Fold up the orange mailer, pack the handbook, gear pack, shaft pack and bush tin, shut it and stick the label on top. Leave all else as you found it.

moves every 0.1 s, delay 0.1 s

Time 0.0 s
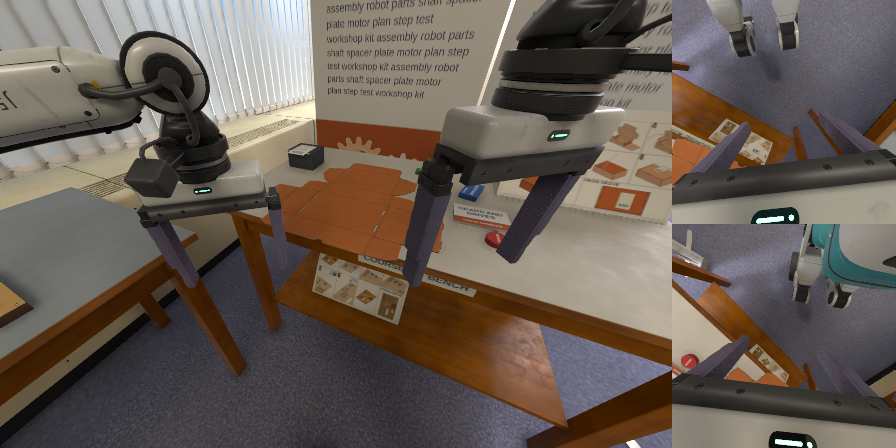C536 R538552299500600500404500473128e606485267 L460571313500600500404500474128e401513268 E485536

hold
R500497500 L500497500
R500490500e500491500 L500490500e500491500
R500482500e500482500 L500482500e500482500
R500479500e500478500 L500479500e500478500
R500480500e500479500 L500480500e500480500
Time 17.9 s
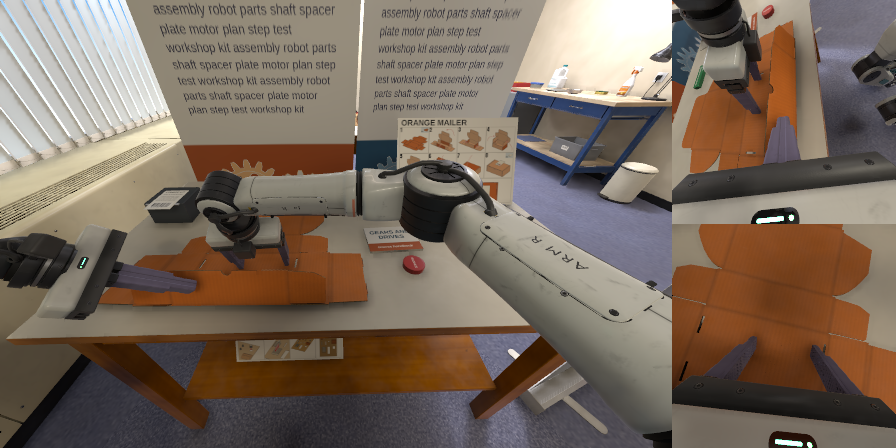C536 R454605351496592538599500511100e531537313 L428592324557574536513535407000e381580235 E485536

L500503507
L500496492501501501500
L501490479501502503500
L502493470501502504500
L502499467500501503500e492502476
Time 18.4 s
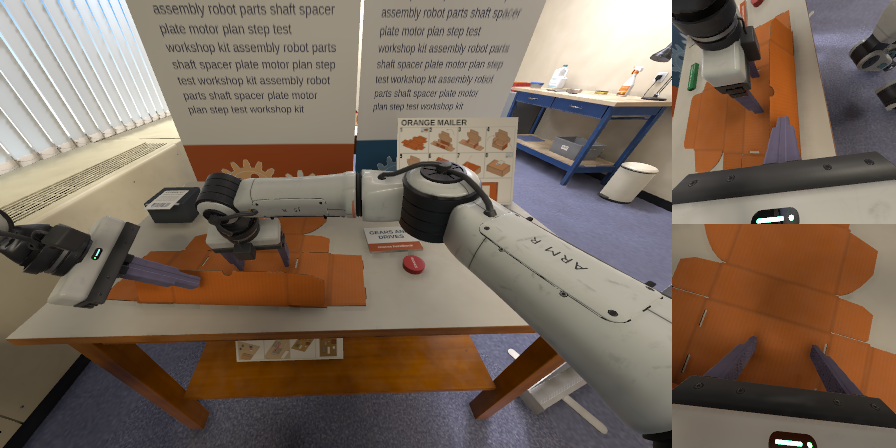C536 R454605350496592538599500511100e531537313 L428592324551579534506537407000e381577238 E485536

L504497479493501501500
L506490495486501499500
L507486504483501499500e506480537
L507485505483501499500e505474535
L506484505484500499500e507473532
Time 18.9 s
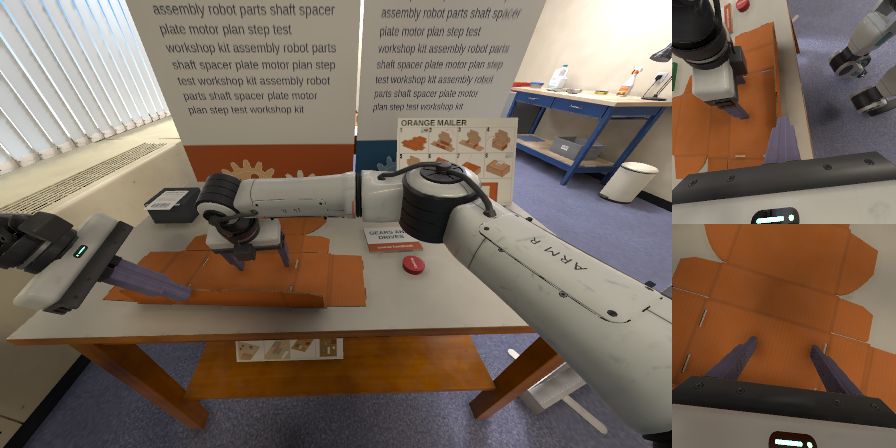C536 R454605350496592538599500511100e531537313 L431587315549585520503521402000e380572242 E485536

R500502498 L505485504485500500540e508473528
R500485498 L502489502490500500540e503479516
R500466499 L498492501497500500540e498488503
R500470500 L497495500500499500540
R501488500 L500499500501500500540
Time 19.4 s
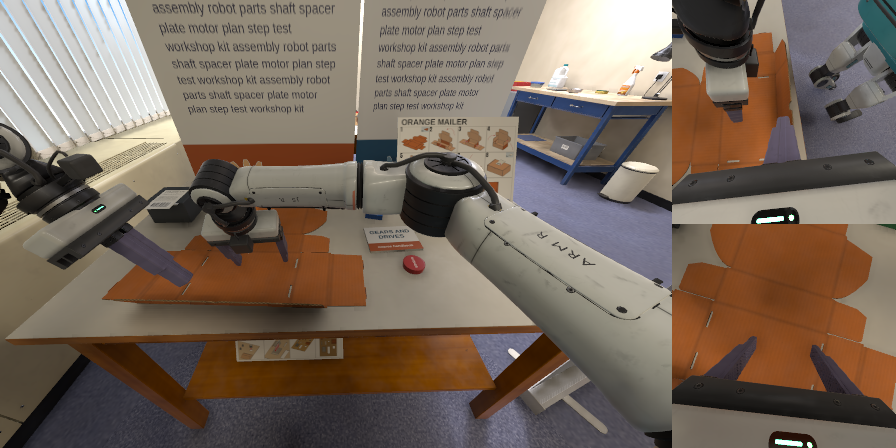C536 R454598350496593538599500512100e531533312 L432580317550587501503499400000e383560253 E485536

L500501501500500500535
R500500500 L500500500
hold
hold
R500501500
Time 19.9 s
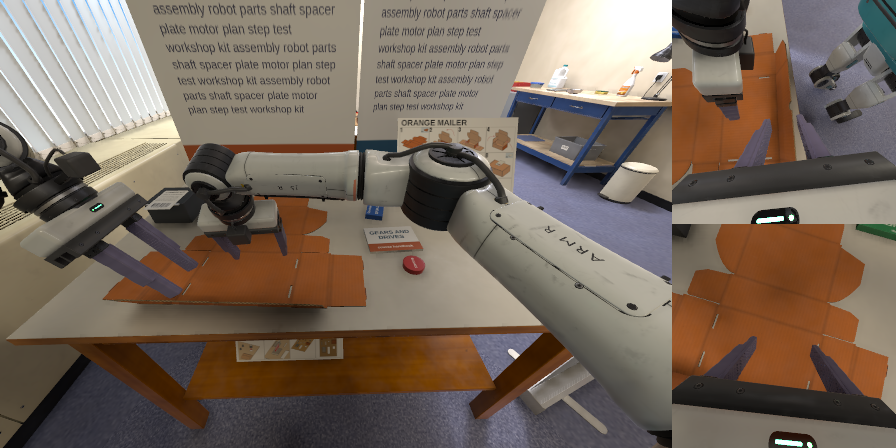C536 R454595350496593537599500512100e531531312 L432580317550587501504500400048e382560253 E485536

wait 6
R501500501
hold
hold
hold
R503493499498500505492 L504511497500502500500e496501494
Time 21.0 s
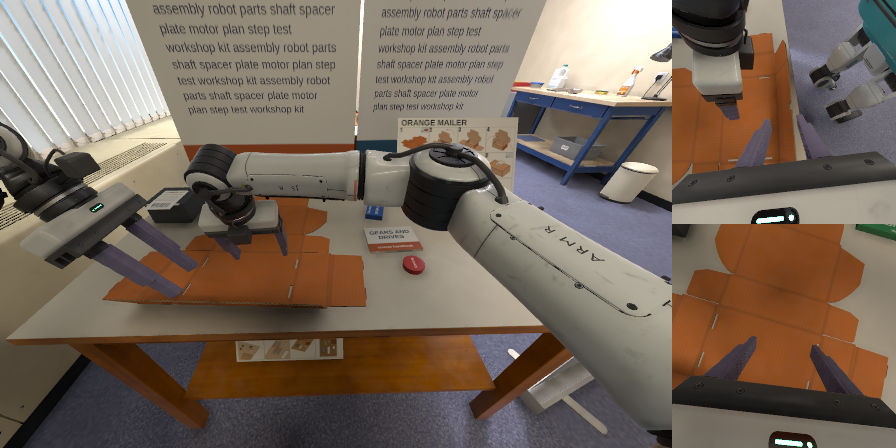C536 R454595350496593537599500512100e531532312 L432580317550587501504500400048e382560253 E485536

R507485499496500511500 L508522494500503500500e494502491
R509482500496499513500 L509525494500504500500e494502490
R508483499496499512500 L509524495500504500500e495501492
R508483499495500511500 L511525498
R508482500495500512500 L513525502500501500460
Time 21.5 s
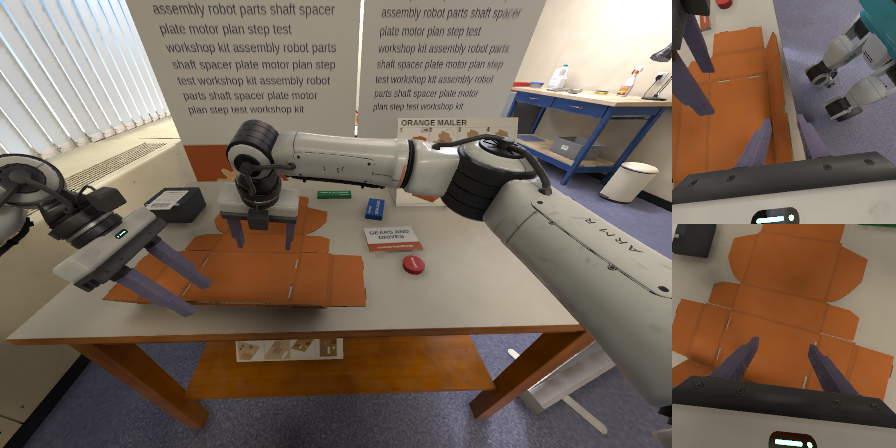C536 R458587349477592531597520512092e546531316 L437591314550587498498500400048e380560250 E485536

R509483500496499512500 L509515503500500500460
R510484500496499512500 L503504501500500500460
R511485500495499512500 L500500500
R514487502495499511500
R518488504496500512500 L500500500500500500474
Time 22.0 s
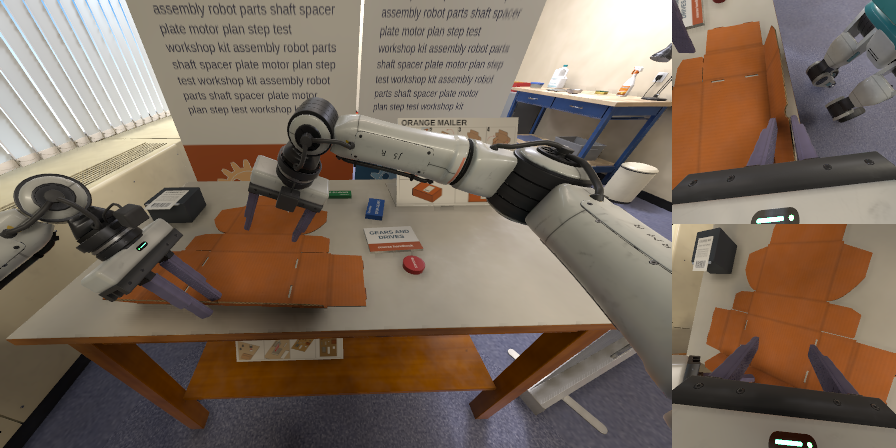C536 R464577350456587523590543511092e564534317 L440596315550587499497500400020e381563250 E485536

R522490505496500512500
R523492507495499512500
R523492507495499512500 L499508495497500500500
R524492507496499511500 L501502485495499498500
R524492506496499511500 L503494476494498496500
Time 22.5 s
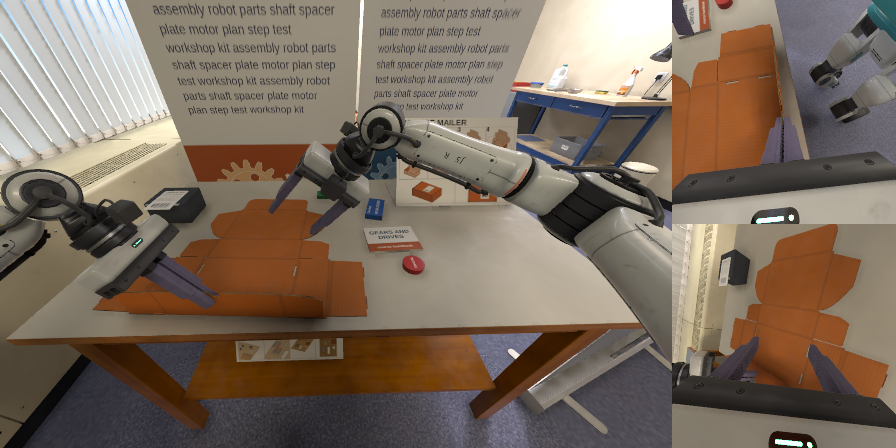C536 R477572353437576516577563507092e584541314 L440594315551586501498502400003e380563249 E485536

R524492506495499512500 L505485474495496493500
R524492506495500512500 L505479476495496492500
R524493506496500512500 L506477478495496492500
R523494506496499512500 L507475482495496491500
R521499505496499512500 L507473487495496490500
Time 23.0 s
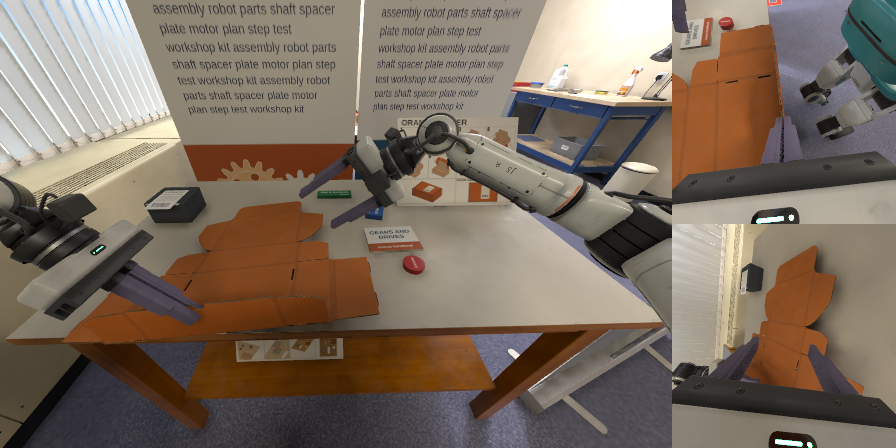C536 R490567356421560510560580502092e599548306 L443585302561579498505493400002e376562241 E485536

R517505504495499512500 L507474491495496491500
R514512502495499512500 L505484496497497494500
R511518501496500512500 L502494499
R509522500496500511500
R507523500496499512500
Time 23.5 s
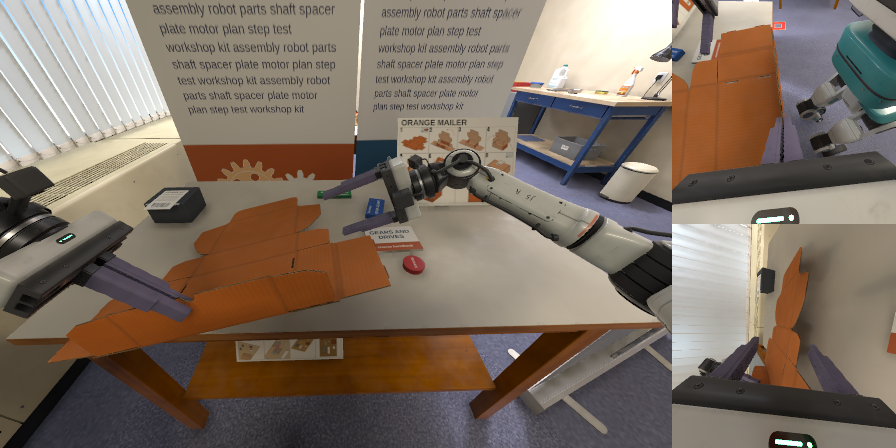C536 R499573357409541505540591495092e608558298 L445576299569573497509488401002e374561238 E485536

R507523500496499512500
R507522499496500511500
R504514499498500507500
L500500500499500499500
hold
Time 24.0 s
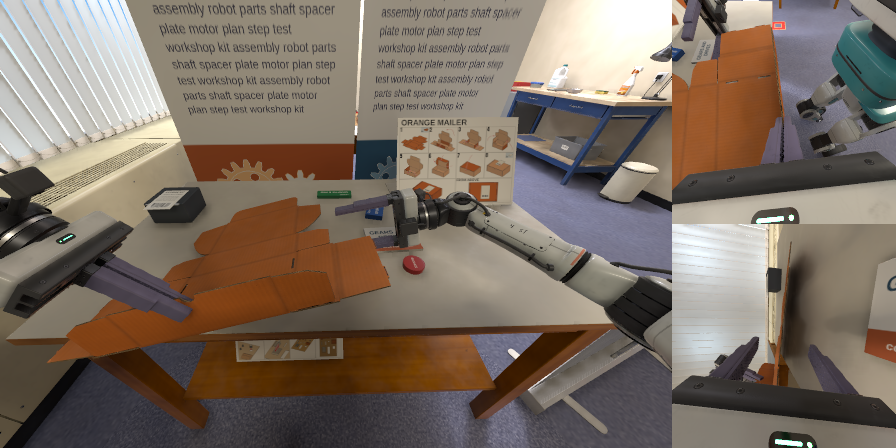C536 R502583357403524502523597490092e609569293 L445576299569573497509487401002e374561238 E485536

hold
R484503496498492500500
R469506493496485501500
R462507493495483502500
R463506492496483502500
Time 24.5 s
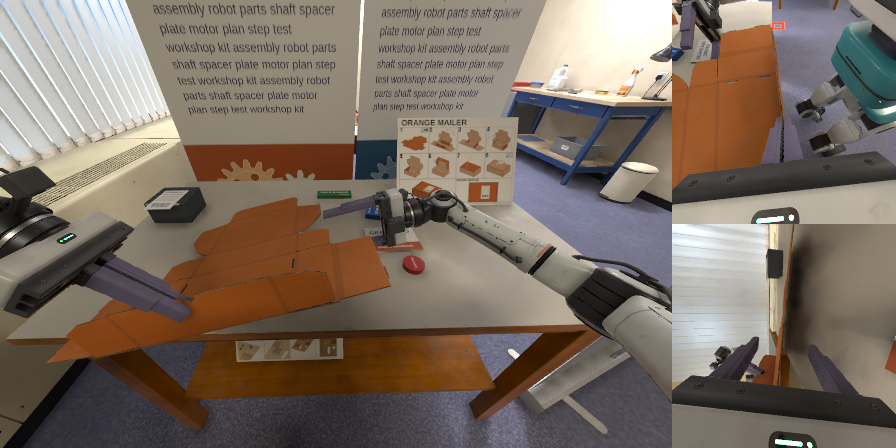C536 R493585355403522487524597490092e600571298 L445576299569572496509487401002e374561238 E485536

R463505492497485501500
R462505492497488501500 L500500500
R460504492498493500500
R461503492
R476502496
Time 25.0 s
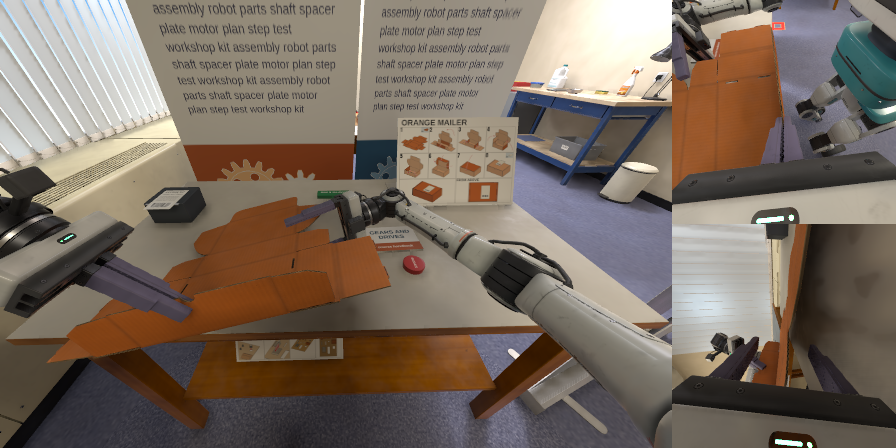C536 R471587351409519464524597490092e573571310 L445576299569572496509487401002e374561239 E485536

R493501499
hold
R501500500500501500460
R500500500500500500460
R500500500500500500460
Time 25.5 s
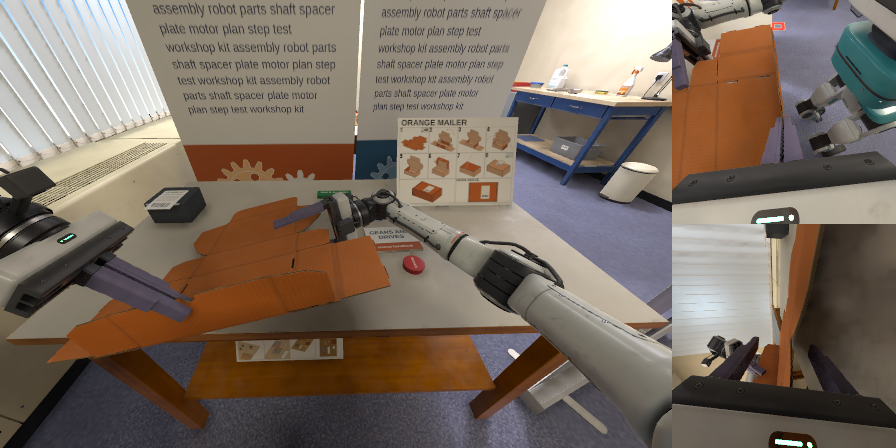C536 R468588350408519465524597490092e570572310 L445576299569572497509487401002e374561239 E485536

R500500500500500500460
R500500500500500500460
R500500500500500500460
R500500500500500500460
R500500500500500500480
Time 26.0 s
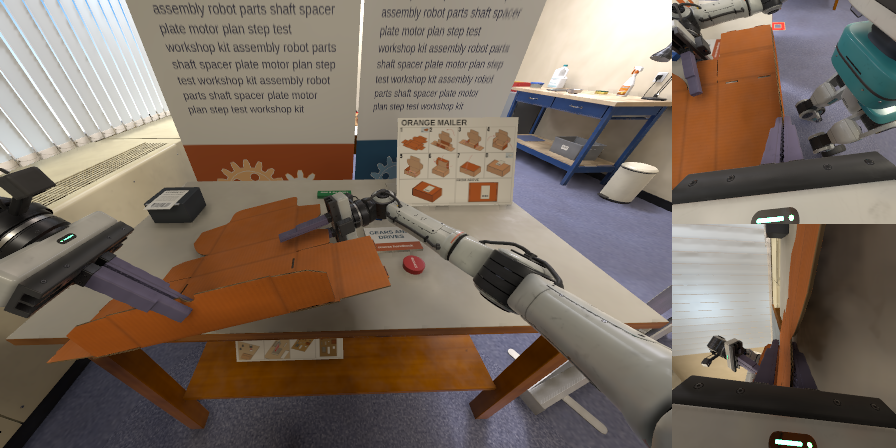C536 R467588350408519465524597490009e570572310 L445576299569572497509487401002e374561239 E485536

hold
hold
R500499500501500500500
R498493503506499501500 L500501502501500501500
R497488506512497501500 L501500504502500501500
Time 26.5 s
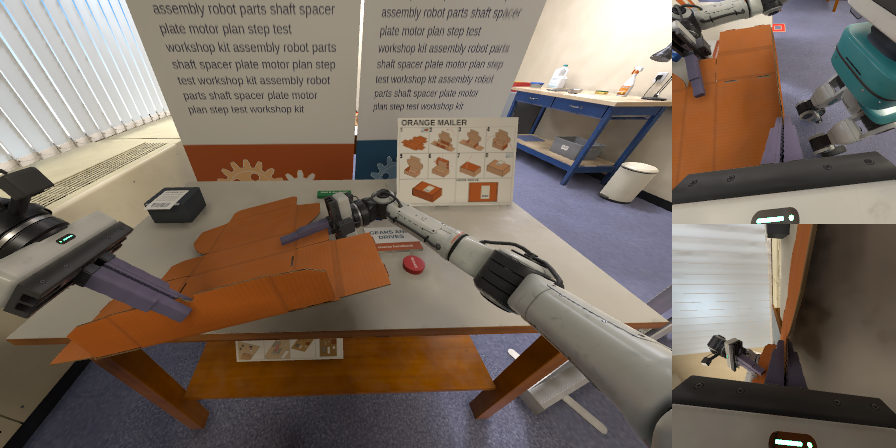C536 R467587350408519465524597492002e570572310 L445576299570572497509487401002e374561238 E485536

R497487506515496501500 L501500504503499501500
R498490506516497502500 L500500504503500501500
R498493505516497502500 L500502505502500502500
R499495505517496503500 L501503505502500502500
R499498504518496503500 L501506504502500503500
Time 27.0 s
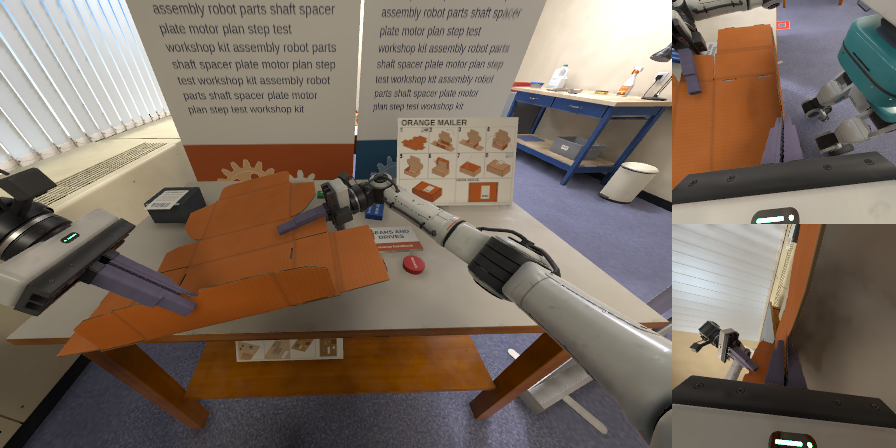C536 R466581353410525465519596521002e567567313 L445576301568573502510493401002e374561238 E485536

R499501503518496504500 L501508504502500503500
R499503503518496504500 L502508504502500503500
R500504503519496504500 L502508505502500503500
R500504503519497504500 L501508505502500503500
R500504502519497504500 L501508505502500503500
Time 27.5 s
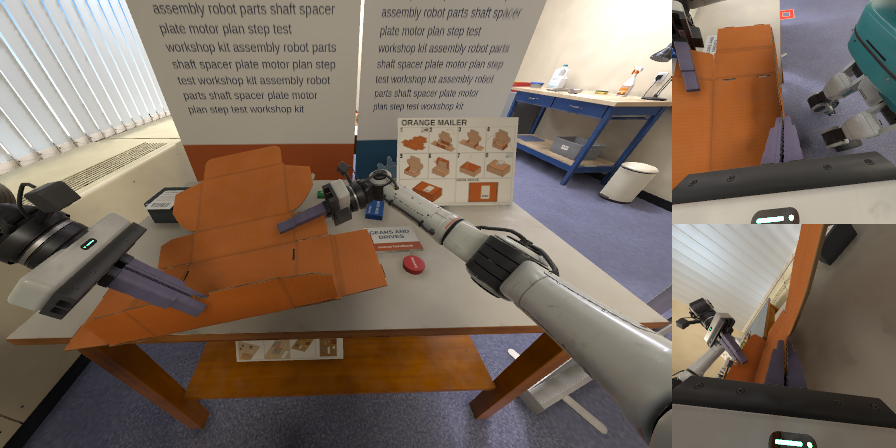C536 R466582355409528468508585552002e566567313 L446581304564577505511498401002e375562239 E485536

R501505502518497504500 L502508505501500504500
R501507502517498504500 L502508505500500503500
R501509502516498504500 L501509506500500503500
R501508502517498504500 L501509506500500503500
R501508502517498504500 L501508506500500503500
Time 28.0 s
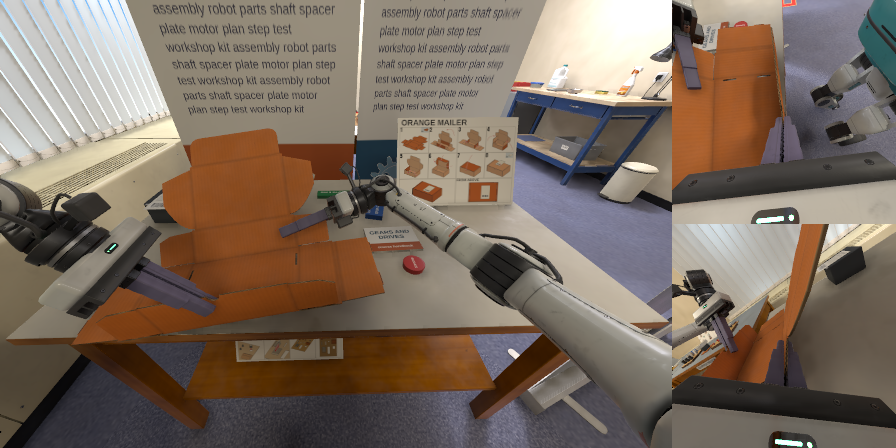C536 R466585356408529473498565576002e569570311 L447586307559580507512500401002e376563241 E485536

R501509502517499503500 L501508505500500503500
R501509501517499504500 L501509505500500503500
R502510501517499504500 L501509505499500503500
R502509501517499504500 L501508506499500503500
R502510501517499504500 L501509506500500503500
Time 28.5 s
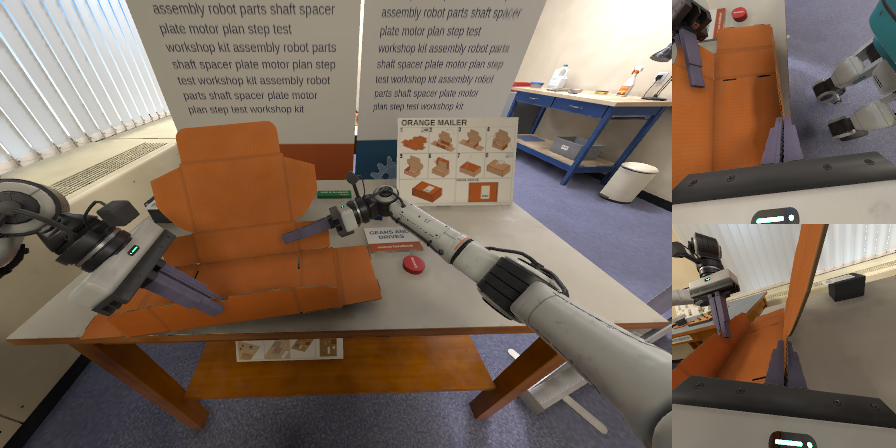C536 R467590357406528480491537592002e572575309 L447591310555583506512499401002e378564244 E485536

R502510501517500504500 L502509506500500503500
R502511500517500504500 L501508506499500503500
R502512501517500503500 L501509506500500503500
R501512501516500503500 L501511505501500502540
R500510501510500501500 L501510504500500501540
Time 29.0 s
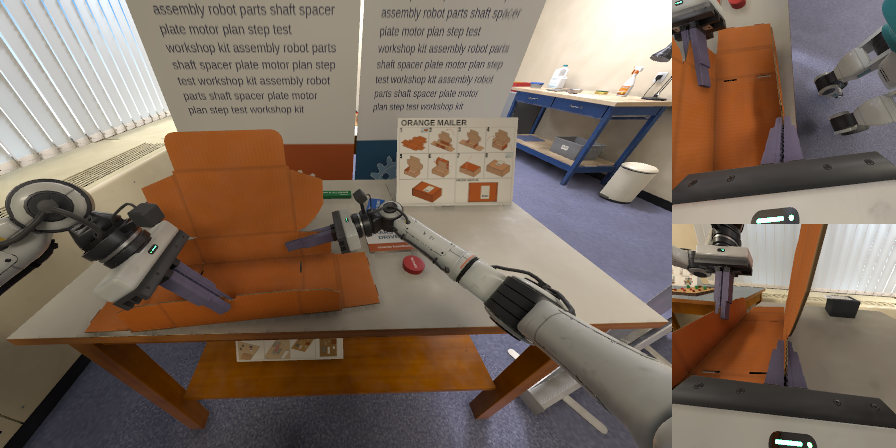C536 R468595357404524487488509599002e575582304 L448594313550586506512500401002e380564248 E485536

R500506501 L500510502500500501540
L500510502500500501540
L501508501500500500535
R500505502
hold
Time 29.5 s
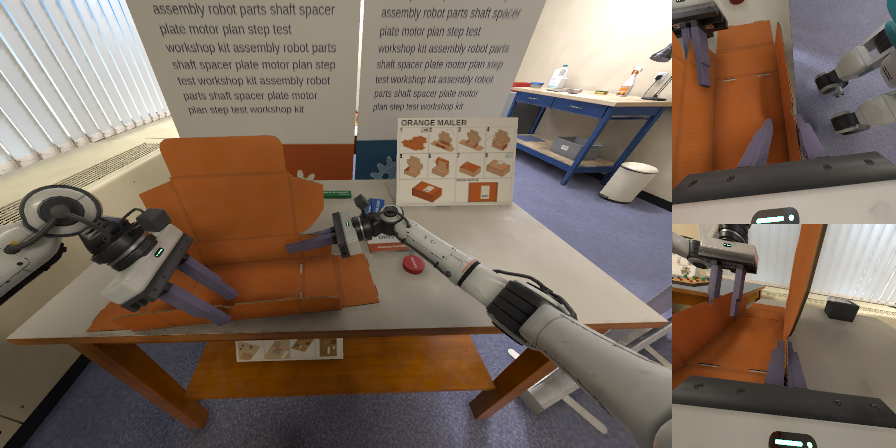C536 R468597357404524488488501599002e576583303 L448597314550586505511500401043e381565249 E485536

hold
hold
R500505501501500500500
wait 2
L489482498
L479464495
L479458498502500500500
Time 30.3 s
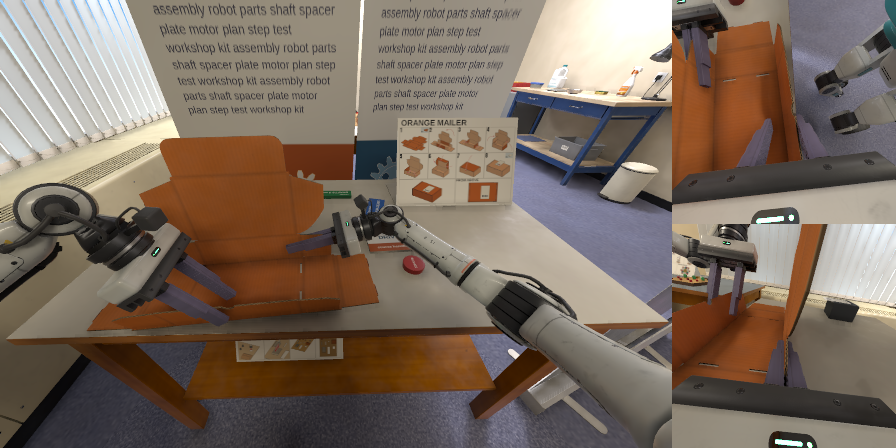C536 R468597357404524489488500599002e576583303 L447594313550586506511500401044e380563248 E485536

L484459505504500501500
L492460515509500502500
L499462524514500502500
L502464529516500502500
L503466533515500501500
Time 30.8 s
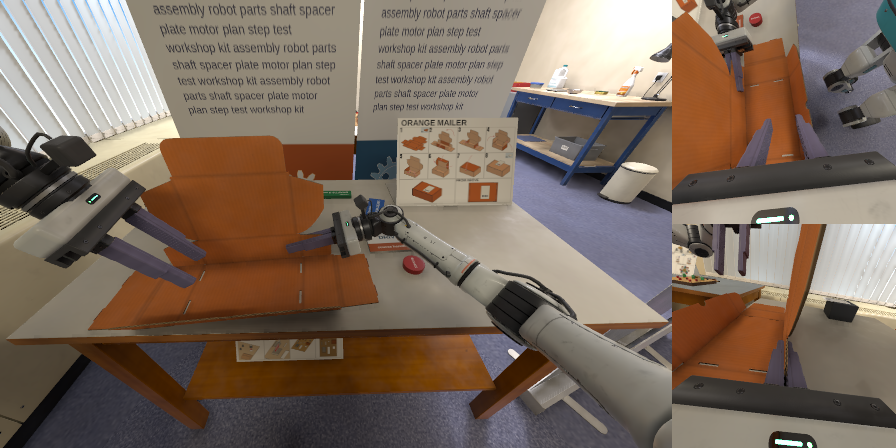C536 R468597357404524489489500599002e576583303 L440571318548586518511514402044e378554250 E485536

L503471537511500501500
L502477542
L502483545502500500500
L501487545
L498495541
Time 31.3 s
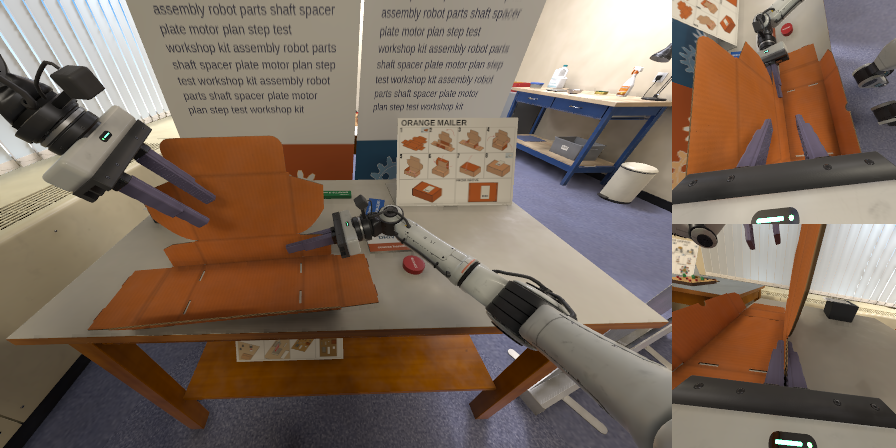C536 R468597357404524489489500599002e576583303 L441555340547582531511530405044e387545262 E485536

L497501538
L496507536
L496510536
L495514534
L495516528501498501500
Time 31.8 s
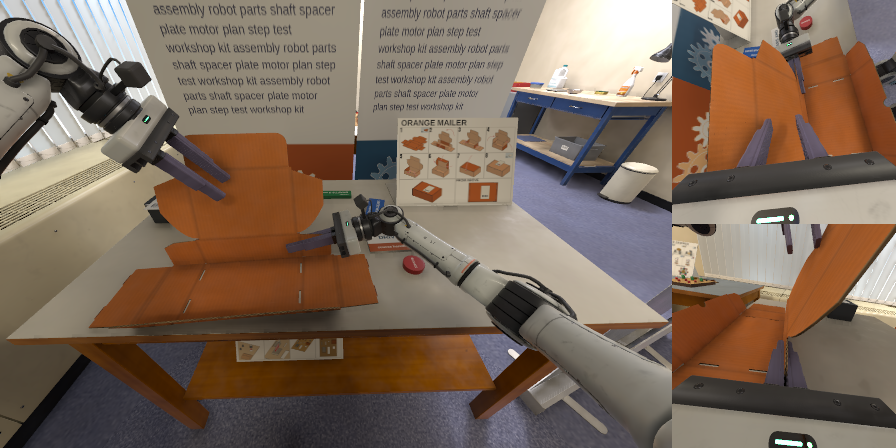C536 R468597358403524489489501599002e576583303 L440556360547582531510530405043e401537274 E485536

L495509500499496501500
L494501471496494502500
L492498455494493502500
L493498450493493502500
L487502451492493502500
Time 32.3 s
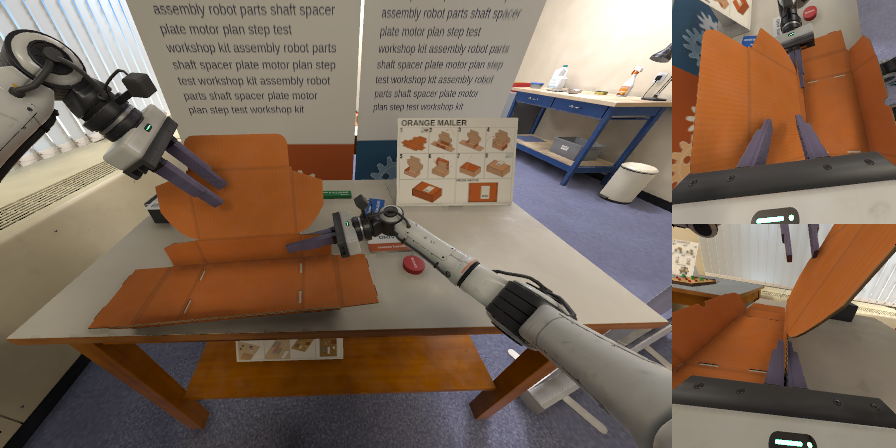C536 R468597358404524489489500599002e576583303 L437559355543585531517526405044e396539271 E485536

L477506456491493502500
L467512465491493502500
L460517474492493502540
L457521481492493501540
L456522486492493501540
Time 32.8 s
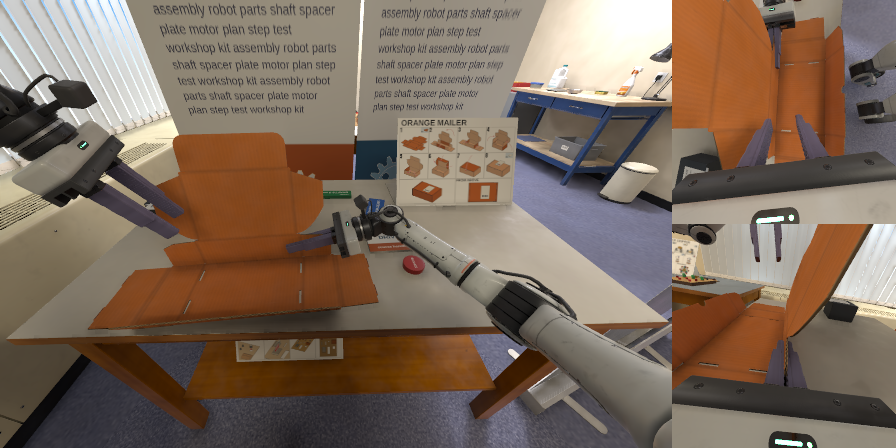C536 R468597357404524489489500599002e576583303 L422563334535590525530515406044e382543257 E485536

L457526493492493502540e491499487
L459529501492493503528e496496494
L463532509493494503500e503500504
L468535515494495502500
L480538523
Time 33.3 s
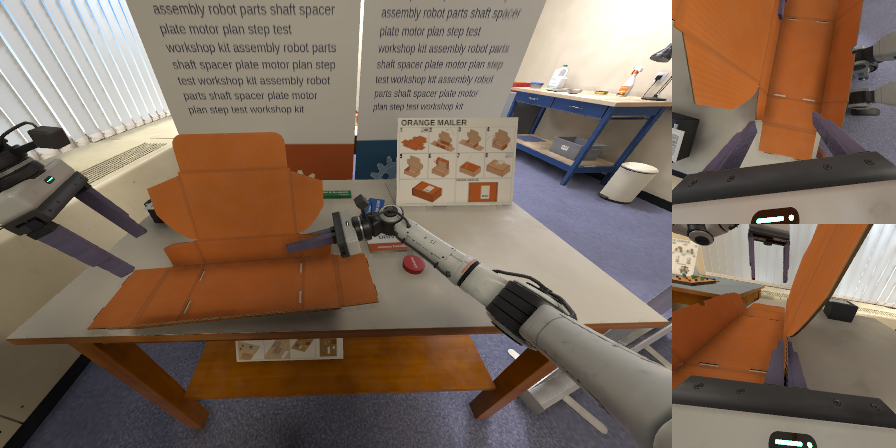C536 R468597357404524489489500599002e576583303 L399578332530594516542502409104e379544252 E485536

L492539529500501500500
L507536525502506497500
L521531516503509494500
L527520502504511492500
L527509489504513491500
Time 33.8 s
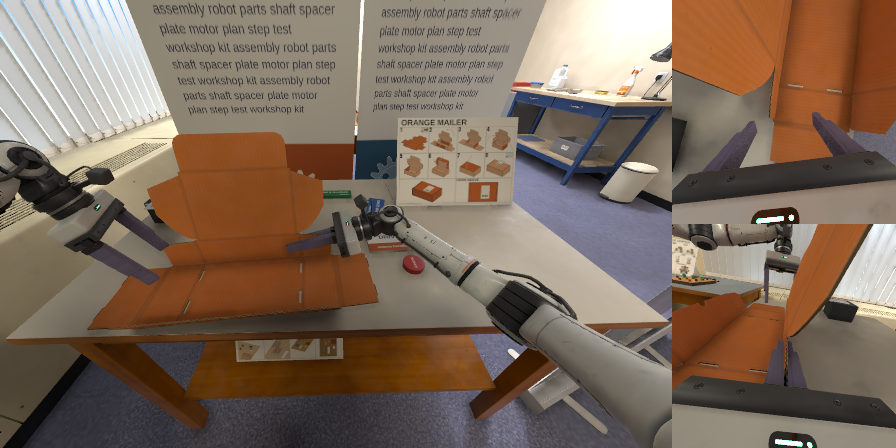C536 R468597357404524489489500599002e576583303 L398598344535593513536499407104e387549262 E485536

L522502477504514489500
L520501469503513487500
L525500475502509487500
L536500487501506488500
L544500497501503489500
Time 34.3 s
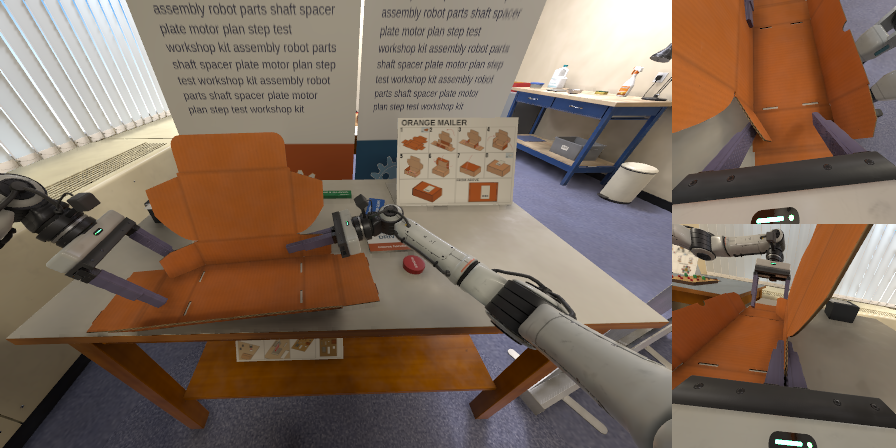C536 R468597357404524488488499599002e575583303 L409600333554584509516500401104e381558253 E485536

L545500503500501491500
L533500504500501494500
L514501503
hold
hold
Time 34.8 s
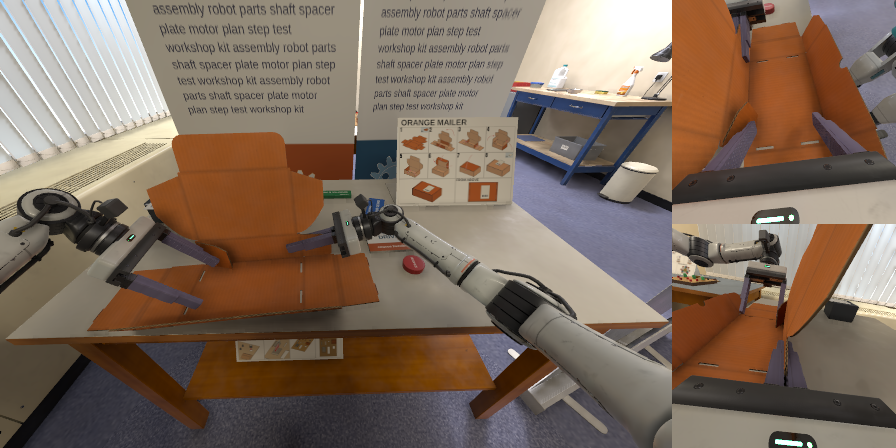C536 R468597357404524489488500599002e576583303 L429600332566574508512500401104e383563253 E485536

L499500500
hold
hold
L477501498499500506500
L453501496499500512500
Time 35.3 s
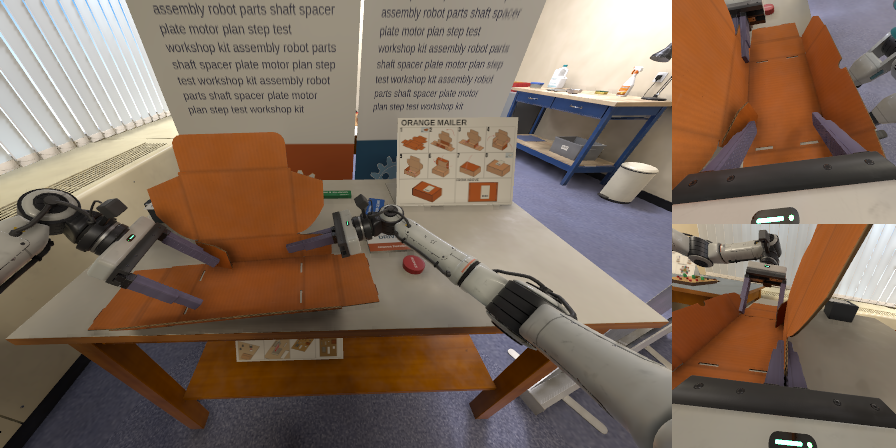C536 R468597357404524489488500599002e576583303 L428600332566575507512500401104e383563253 E485536

L445500496499500513500
L447500495498500513500
L448501488498500513500
L453501480499500512500
L469501466499500508500
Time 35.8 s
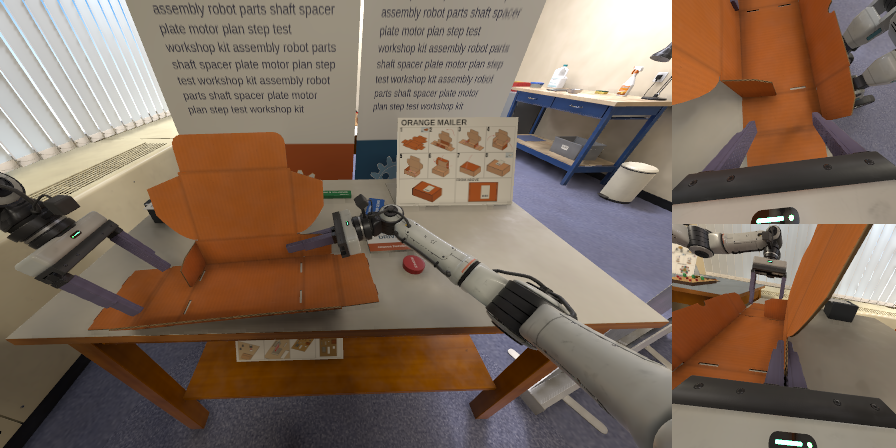C536 R468597357404524489488500599002e576583303 L398600327546589505512500401104e379555251 E485536

L489500455499500504500
L512500460
L530500474500500498500
L534501496500500495500
L529501515500501493500
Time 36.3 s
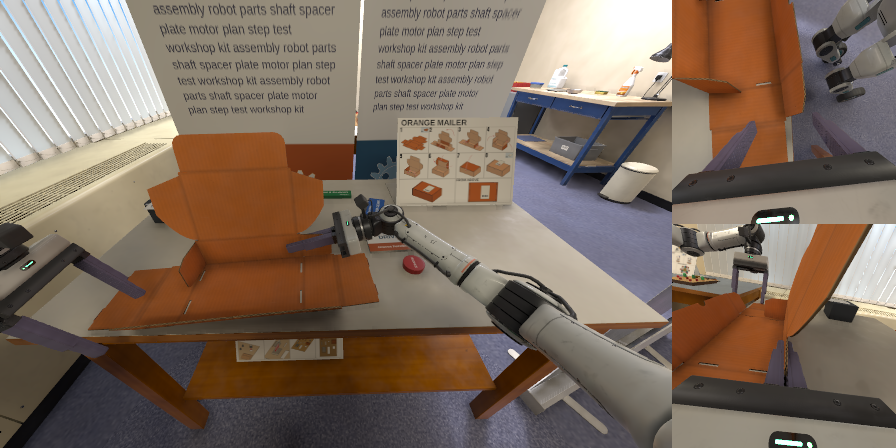C536 R468597358404524489488500599002e576583303 L401600309542591506512501401104e370555232 E485536

L518501529500501493500
L508502535500500494500
L508503536500500494500
L515505534501500493500
L525504526502499492500
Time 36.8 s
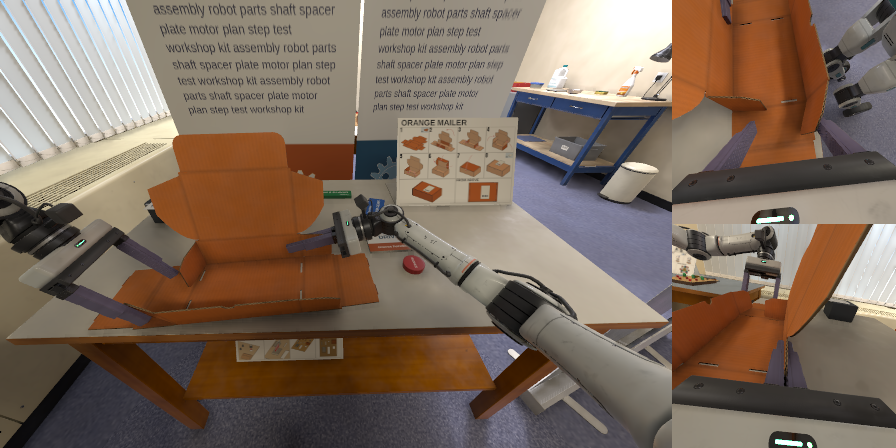C536 R468597358404524489489500599002e576583303 L409601325553585505511499401104e377558247 E485536

L535504517502499490500
L542503510502499490500
L539500506503500492500
L511496501508502496500
L477494496513504500500
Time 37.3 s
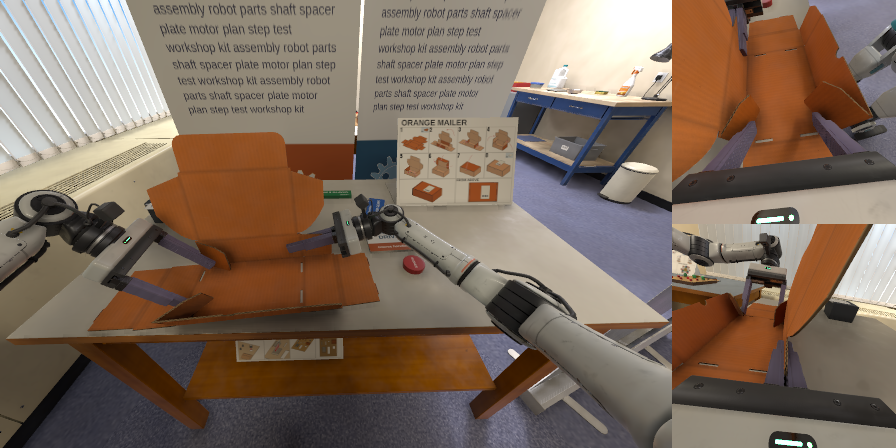C536 R468597357404524488488500599002e576583303 L427601332566575508510502401104e383563253 E485536

L461493493515504502500
L460492494515505503460
L460493493514505503460
L460495491514505503460
L461496488515505503460
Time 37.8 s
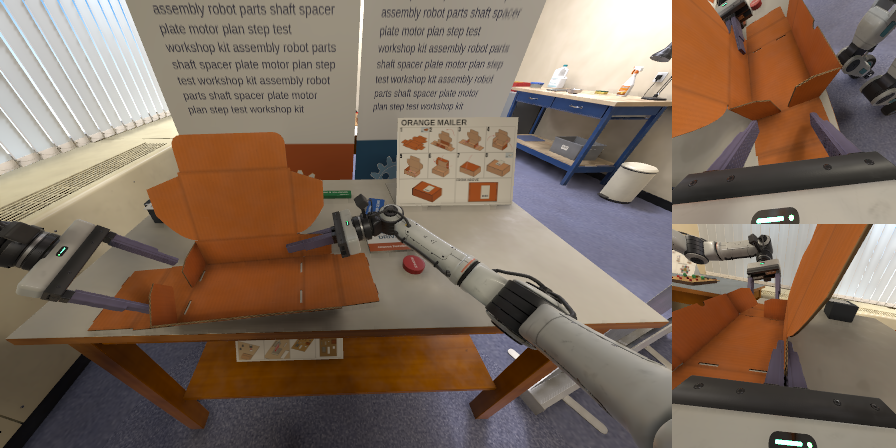C536 R468597357404524489488499599002e576583303 L406597328564573524501530405085e375562241 E485536

L463497485515505503460
L463498484514505503460
L463499483514505503460
L464500483515504503466
L466503483515504503500
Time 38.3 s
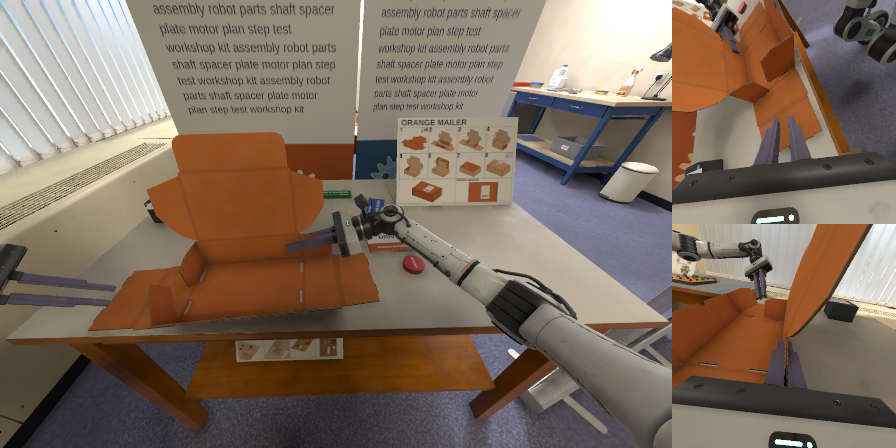C536 R468597357404524489488499599002e576583303 L385596319562568539490556418005e370561226 E485536

L470513484514505503500
L475521487513505503500
L486515493508503502500
L496505498
L500501500500500500500
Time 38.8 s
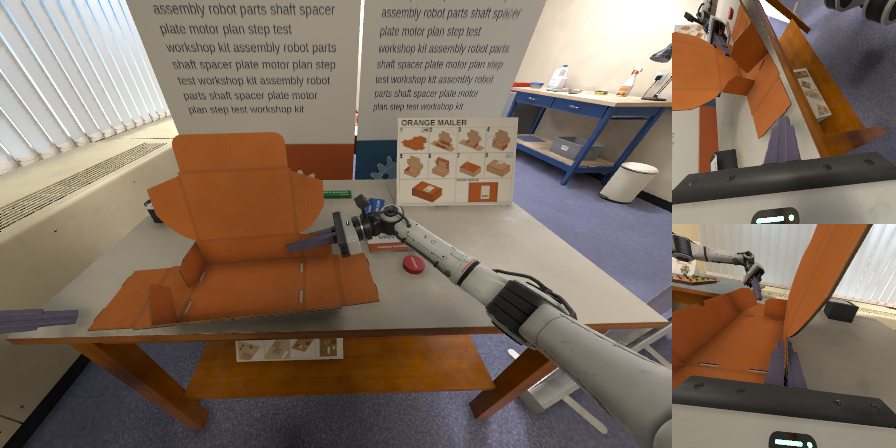C536 R468597358404524489488499599002e576583303 L372602313562561549482572433000e369563215 E485536

hold
hold
R500502500499500503500
R501498500499500506500 L501500501
R501495500499500507500 L505500501
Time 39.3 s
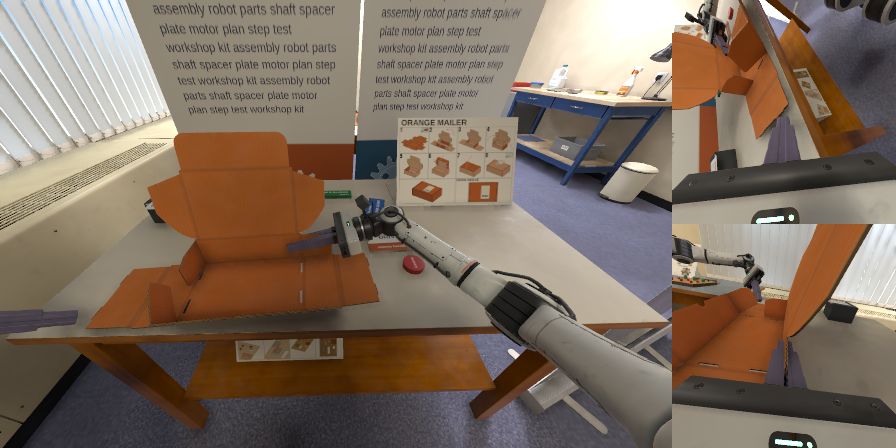C536 R469596358403521488488500599002e576583303 L372602312563561548482572433000e369563215 E485536

R501493500499500507500 L510500502
L516500505
R500498500 L522499508
R500499500500501502500 L524499509499501500500
R500500500500501501500 L523499508
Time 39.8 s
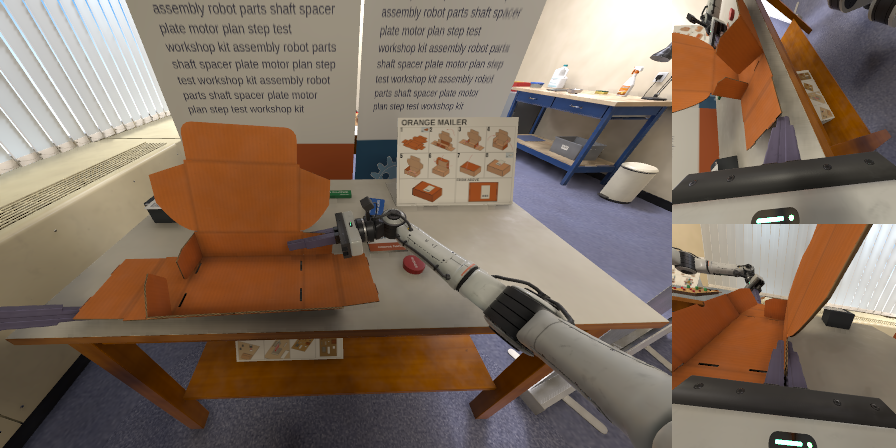C536 R469595357402515488488500599002e575585302 L380602315562561548482572433000e369563214 E485536

R498507500501500495500 L518496507499501500500
R496512499502500491500 L512492505498502501500
R496509498501500495500 L510491506498502502500
L510491505498502502500
L512487505497502503500
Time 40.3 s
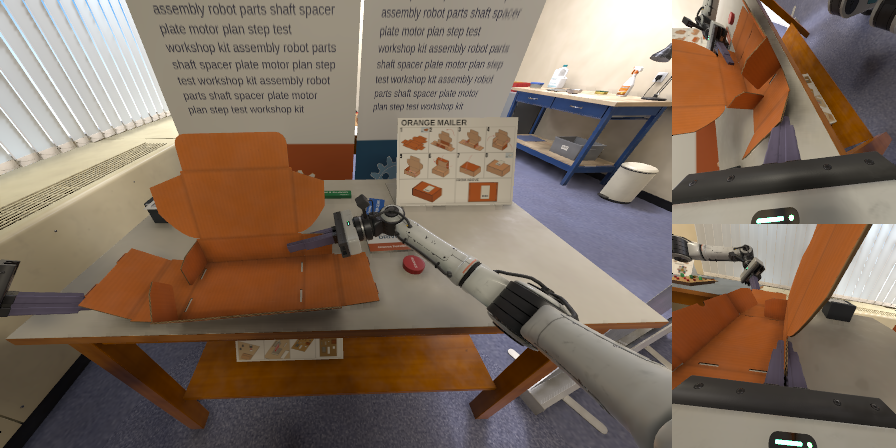C536 R469597358403524490490500599002e576583303 L388598318562564545479569431000e369563217 E485536

L514482506496502504500
R498505497 L517479507496503503500
R497505496501498500500 L519480507495503503500
L520482508494503504500
L520484508494502504500
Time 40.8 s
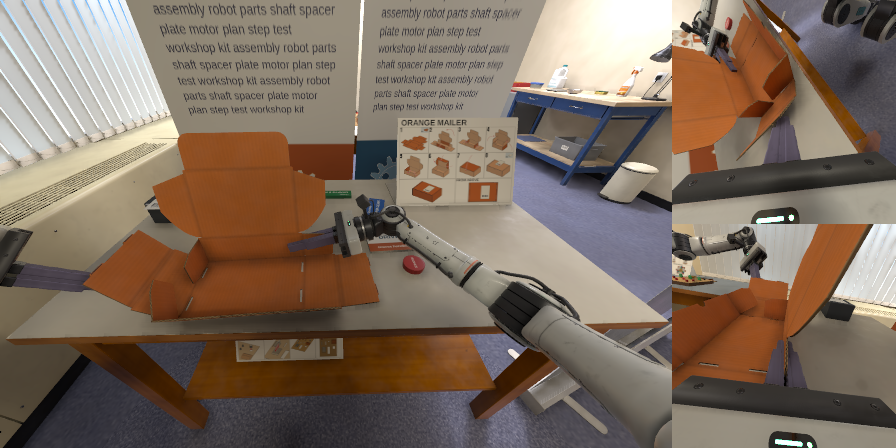C536 R469597358403524490490500600002e577583303 L395588321559572536471561426000e369560224 E485536

L519484506494502505500
L520485504493502506540
L525489494491502507540
L529493483489502508540
L526498479489500507540
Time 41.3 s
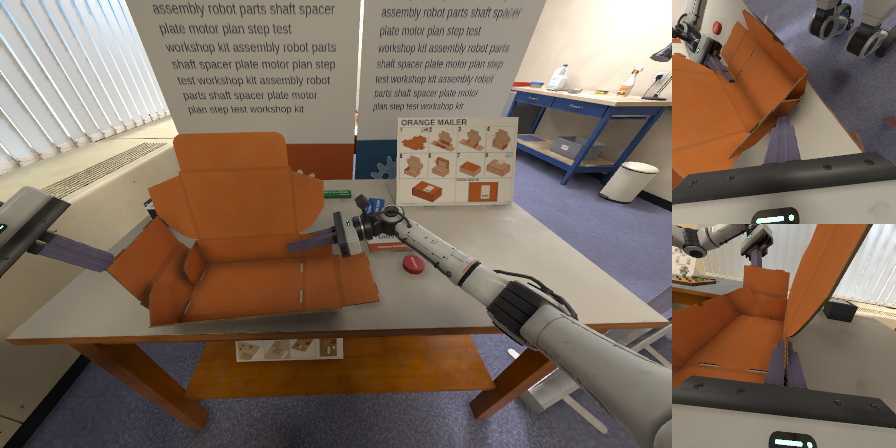C536 R469597357404524488488500599002e576583303 L408580321551583522461545420000e372555237 E485536

L520501482491498504540
L517502483493498502540
L516502484494498501540
L510501490496499500540
L503500498498500499540
